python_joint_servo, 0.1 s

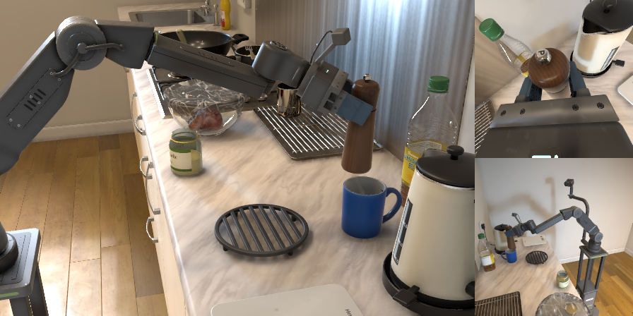R joints -4 39 74 -80 32 -84, 691 -53 248, 78 -47 -42, -53 -85 -3, 46. Camera 269 -876 567, 21 89 -42, 97 -23 -2
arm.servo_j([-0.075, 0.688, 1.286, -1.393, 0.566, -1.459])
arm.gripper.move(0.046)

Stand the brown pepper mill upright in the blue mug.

arm.servo_j([-0.048, 0.723, 1.266, -1.502, 0.528, -1.399])
arm.gripper.move(0.036)
